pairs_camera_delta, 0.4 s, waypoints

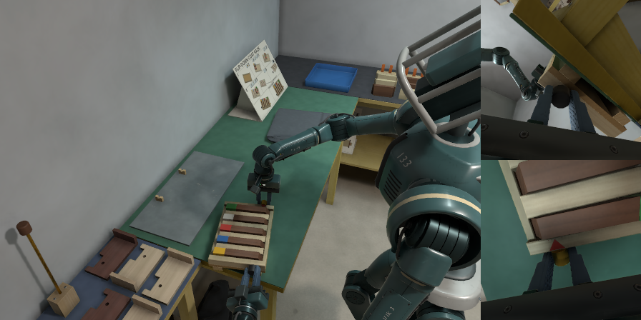R 86 156 1351, 4 80 59, -99 -7 16, 24. L 36 338 1125, 17 -60 78, -85 32 43, 25. Base. Camera 989, -3 -80 -60

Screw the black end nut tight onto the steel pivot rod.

R: position x=+0 y=+0 z=-1 rotation rx=+0.1 ry=+0.2 rz=+0.2 grip=-23 | L: position x=-1 y=+0 z=+1 rotation rx=-9.0 ry=+31.4 rz=-41.3 grip=-25 | base forward=+0 left=+0 turn_left=+0.0
